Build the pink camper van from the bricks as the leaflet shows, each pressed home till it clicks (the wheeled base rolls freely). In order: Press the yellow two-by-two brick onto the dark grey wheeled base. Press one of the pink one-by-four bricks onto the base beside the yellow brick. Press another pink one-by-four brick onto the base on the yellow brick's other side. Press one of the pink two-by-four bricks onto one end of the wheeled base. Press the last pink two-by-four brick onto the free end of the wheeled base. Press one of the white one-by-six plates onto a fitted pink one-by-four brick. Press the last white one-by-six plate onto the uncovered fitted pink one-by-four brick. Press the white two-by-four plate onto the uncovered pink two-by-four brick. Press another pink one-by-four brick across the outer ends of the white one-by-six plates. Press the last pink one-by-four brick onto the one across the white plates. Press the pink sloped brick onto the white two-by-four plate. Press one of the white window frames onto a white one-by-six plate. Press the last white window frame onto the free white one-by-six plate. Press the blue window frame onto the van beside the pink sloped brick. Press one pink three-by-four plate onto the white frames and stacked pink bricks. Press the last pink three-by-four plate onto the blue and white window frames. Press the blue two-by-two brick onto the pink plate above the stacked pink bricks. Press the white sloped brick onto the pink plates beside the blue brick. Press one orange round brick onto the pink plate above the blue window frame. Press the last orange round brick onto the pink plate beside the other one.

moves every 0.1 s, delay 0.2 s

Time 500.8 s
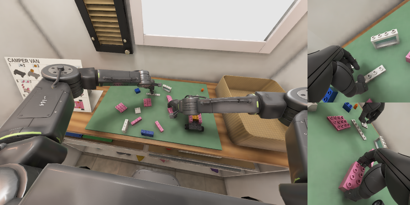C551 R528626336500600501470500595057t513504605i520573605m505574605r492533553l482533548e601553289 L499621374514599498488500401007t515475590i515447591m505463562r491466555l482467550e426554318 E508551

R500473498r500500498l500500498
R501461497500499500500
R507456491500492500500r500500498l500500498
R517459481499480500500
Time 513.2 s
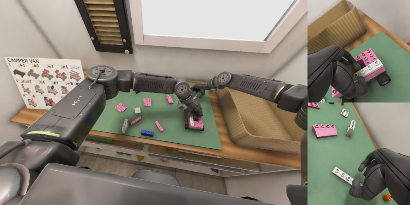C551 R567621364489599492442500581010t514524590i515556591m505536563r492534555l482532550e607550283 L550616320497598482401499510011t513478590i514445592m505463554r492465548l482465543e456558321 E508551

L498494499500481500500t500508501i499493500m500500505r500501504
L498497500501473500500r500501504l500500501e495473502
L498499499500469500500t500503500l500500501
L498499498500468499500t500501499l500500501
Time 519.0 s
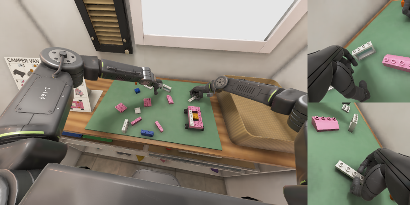C551 R567626364489599492442500582005t515526590i515550591m505536560r492534553l482533548e606554284 L507619374514599492455499411023t513485591i513436592m505463562r492467555l482468550e432543320 E508551

R494463459500479500500m500500497r500500498l500500498e519483479 L466503540502508501500
R492474444500471500500e522489473 L472503532502506501500
R492484436500467500500m500500497r500500498l500500498 L479502524501505500500
R492493433499464500500 L487502514
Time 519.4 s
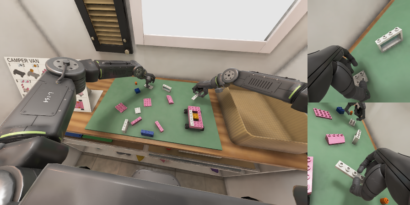C551 R566613356490599491431500572004t515526590i515550592m505536556r492533550l482533546e611546279 L495620389512599492447500415023t513485591i513436592m505463562r492467555l482468550e431550320 E508551

R492499433499464500500
R492504438499467500500m500501499r500501499l500501499e512507481
R493506445499472501500e509505484
R494509457499478501500e505504491
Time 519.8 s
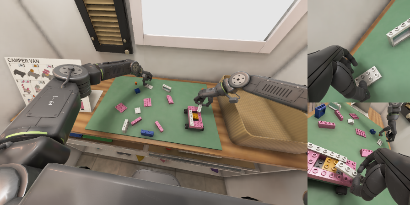C551 R563610334495599488408500539004t515526590i515550592m505536554r492533549l482533544e618546269 L490621395512599492444500417023t513485591i513436592m505463562r492467555l482468550e432556320 E508551

R496511469499484500500
R497508482499490500500t500507497i501493496m500501499r500501499l500501499
R498505491
hold
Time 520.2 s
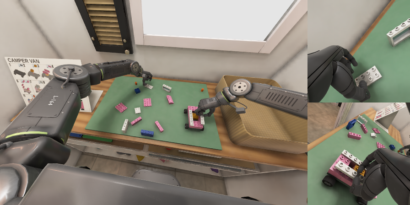C551 R562613320498599487401500515005t515526590i515550592m505537553r492534548l482534544e621548264 L491621395512599492444500417023t513485591i513436592m505463562r492467555l482468550e432556320 E508551

hold
Rr499501499
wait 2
R499501500497502499500
R498503501495503498500
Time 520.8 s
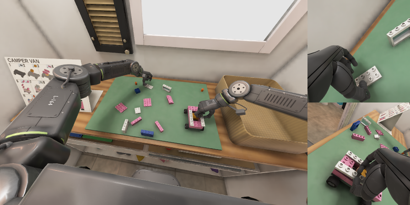C551 R561614319498599487401500512005t514526590i515550592m505538552r491536547l482535543e621548264 L491621395512599492444500417023t513485591i513436592m505463562r492467555l482468550e432556320 E508551

R498505501496503498500
R499505500498502499500
R499504499
R499503499
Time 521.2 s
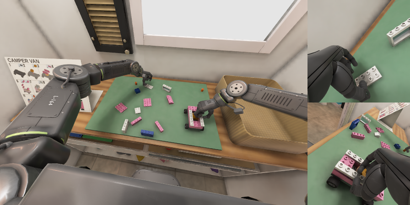C551 R561616319500598482401502515005t514526590i515550592m505538552r491536547l482535543e620548265 L491621395512599492444500417023t513485591i513436592m505463562r492467555l482468550e432556320 E508551

hold
hold
hold
hold
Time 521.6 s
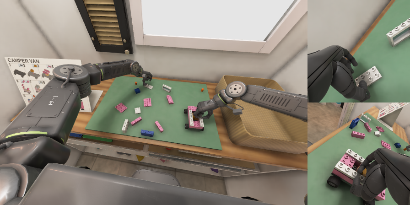C551 R561616320499598482401502516005t514526590i515550592m505538552r491536547l482535543e620549266 L491621395512599492444500417023t513485591i513436592m505463562r492467555l482468550e432556320 E508551

hold
hold
Rt501504499i501497499
R500499499t500501500i500499500
Rt500499500i500501500
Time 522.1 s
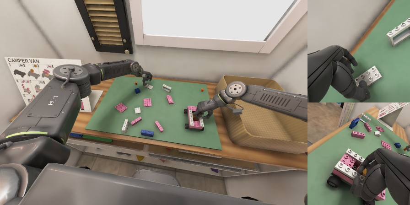C551 R561616320499598482401502516005t514526590i515550591m505538552r491536547l482535543e620549266 L491621395512599492444500417023t513485591i513436592m505463562r492467555l482468550e432556320 E508551

Rt500498500i500502500
Rt500497500i500503500
R499498499t500496500i499506500m500499503r500499502l500499502
R499494499t500498500m500499505r500499503
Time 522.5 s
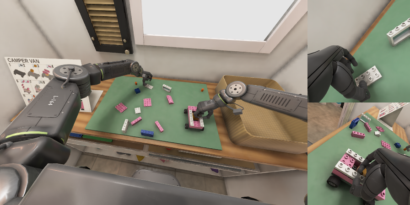C551 R561616319499598482401502516007t514525590i515551592m505538552r491536547l482535543e620549266 L491621395512599492444500417023t513485591i513436592m505463562r492467555l482468550e432556320 E508551

R499491499500502500500r500499506l501498505
R500492499500511500500t499494500i499507500m500500505r500499505l500500503
R500495499500521500500t499493500i499507500m500500505r500500503l500500503
R500498498501528500500r500500502l500500501
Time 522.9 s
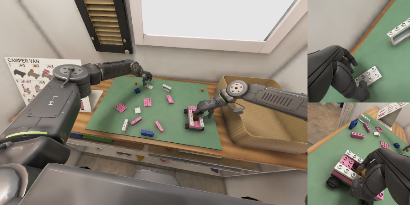C551 R561615319499598482402502517012t514522590i514557592m505537557r491534551l482534546e620548265 L491621395512599492444500417023t513485591i513436592m505463562r492467555l482468550e432556320 E508551

R500499498501531501500m500500503r500500502l500500501e508494481
R500499498501533501500i500501500
R500499499501533500500l501500501
R500499499500533500500r500500501
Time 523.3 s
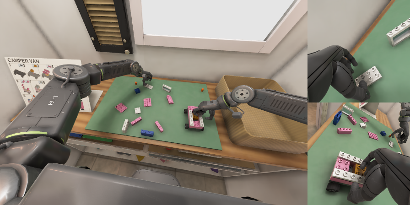C551 R561614319494598484412502548022t513516590i513563592m505537562r491534554l481534548e623547259 L490621395512599492444500417023t513485591i513436592m505463562r492467555l482468550e432556320 E508551

R500499498500532500500e506501484
R499499498501532501500l500499501
R499499498501533501500
R499499499501533501500
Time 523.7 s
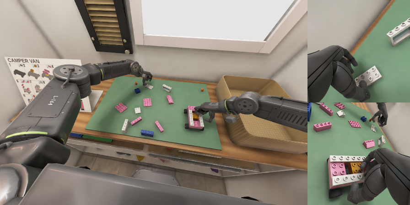C551 R562614319488599487437502577022t513515590i514563592m505537562r491534555l482534549e625545253 L491621395512599492444500417023t513485591i513436592m505463562r492467555l482468550e432556320 E508551

R500499499501533500500
R499499499501533500500
R500499499501533500500
R499499499502533501500
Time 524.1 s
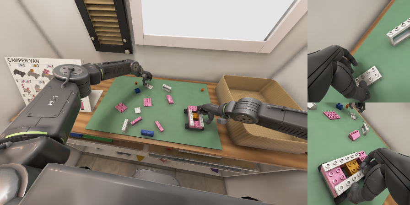C551 R561614319484599493470502595022t513515590i514563592m505537562r491534555l482533550e627547249 L491621395512599492444500417023t513485591i513436592m505463562r492467555l482468550e432556320 E508551

R499498500502532501500
R499498500502523500500
R499499500501512500500
R500499499
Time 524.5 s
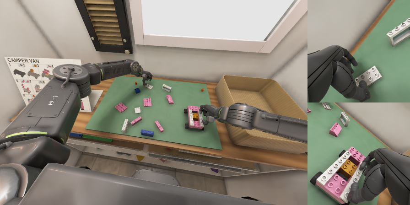C551 R561614319482598501508500600022t513515590i514563592m505537562r491534555l482533550e626549251 L491621395512599492444500417023t513485591i513436592m505463562r492467555l482468550e432556320 E508551

hold
hold
hold
hold
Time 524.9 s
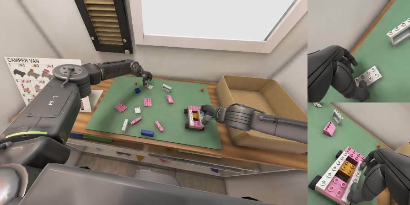C551 R561614319483598503514500599022t513515590i514563592m505537562r491534555l482533550e626550252 L491621395512599492444500417023t513485591i513436592m505463562r492467555l482468550e432556320 E508551

R499500500
R499502500
R499508499e498501505
R499514499e498502506
R499515499
R498517499
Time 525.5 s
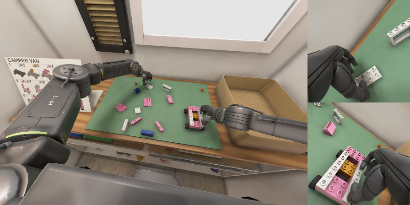C551 R561615320483598503514500599022t513515590i514563591m505537562r491534555l482533550e626550253 L491621395512599492444500417023t513485591i513436592m505463562r492467555l482468550e432556320 E508551

hold
Rt500497502
R500509499t501496503
R501504499i500501502
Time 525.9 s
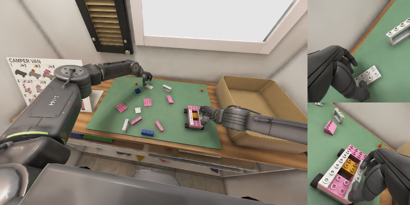C551 R561617321483598503514500599020t513518588i514563590m505537562r491534555l482533550e626551255 L491621395512599493444500417023t513485591i513436592m505463562r492467555l482468550e433556321 E508551

R501501499t501495503
R500498499
R500494498t501496503i499503502
R500490498t500496503i499503502
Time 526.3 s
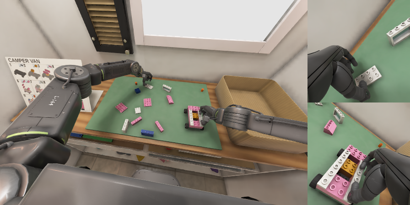C551 R561616320483598502514500599021t513516590i514562591m505537562r491534555l482533550e626551254 L491621395512599492444500417023t513485591i513436592m505463562r492467555l482468550e433556320 E508551

R499491498i499501501
R499494499t500501499i500499499
Rt499503498
hold
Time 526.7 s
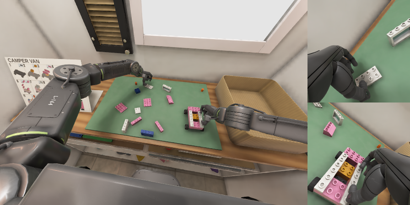C551 R561614319483598503514500599026t514512593i513565593m505537562r491534555l482533550e626550253 L491621395512599492444500417023t513485591i513436592m505463562r492467555l482468550e432556320 E508551

Rt500502499
hold
R503496500500497500500 L500504498
R511489502500492498500 L500511498
R520480504500485496500 L500517498
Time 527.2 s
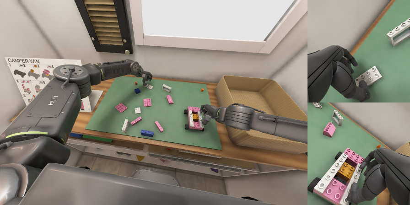C551 R561614319483598503514500599023t513515591i513564592m505537562r491534555l482533550e626550253 L491621395512599492444500417023t513485591i513436592m505463562r492467555l482468550e432556320 E508551

R529471506500479494500 L500519498
R536465508500474493500 L500518498i500501500
R541460509501470492500 L500514499t500497499i500504499m500500499l500499499
R541459509502470493500 L499509499t501496500i501505500m500500501l500499500
